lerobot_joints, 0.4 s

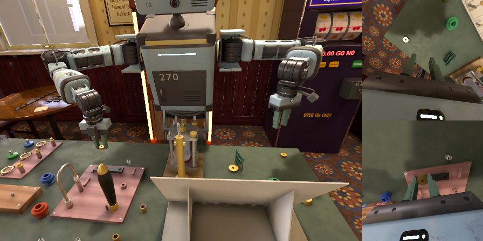R joints 113 62 -113 118 -99 71 -126, 410 -305 875, 0 0 -100, -6 100 0, 25. L joints 111 89 -95 127 87 -86 -109, 344 419 961, 0 0 -100, 54 -84 0, 34. Torso joints 455. Base. Camera 1042 137 1346, -87 -13 -47, -12 99 -5
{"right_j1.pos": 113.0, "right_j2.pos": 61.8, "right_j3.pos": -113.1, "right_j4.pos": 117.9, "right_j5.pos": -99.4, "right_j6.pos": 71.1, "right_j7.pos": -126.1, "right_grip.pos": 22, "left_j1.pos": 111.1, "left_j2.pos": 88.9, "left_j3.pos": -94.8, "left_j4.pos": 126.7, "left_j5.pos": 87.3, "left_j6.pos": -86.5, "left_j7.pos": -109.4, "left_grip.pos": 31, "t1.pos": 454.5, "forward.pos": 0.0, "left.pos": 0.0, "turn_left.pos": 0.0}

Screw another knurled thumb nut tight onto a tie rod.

{"right_j1.pos": 116.5, "right_j2.pos": 46.7, "right_j3.pos": -108.1, "right_j4.pos": 118.9, "right_j5.pos": -93.4, "right_j6.pos": 75.8, "right_j7.pos": -125.9, "right_grip.pos": 0, "left_j1.pos": 111.2, "left_j2.pos": 89.0, "left_j3.pos": -94.7, "left_j4.pos": 126.8, "left_j5.pos": 87.4, "left_j6.pos": -86.5, "left_j7.pos": -109.5, "left_grip.pos": 31, "t1.pos": 453.9, "forward.pos": 0.0, "left.pos": 0.0, "turn_left.pos": 0.0}
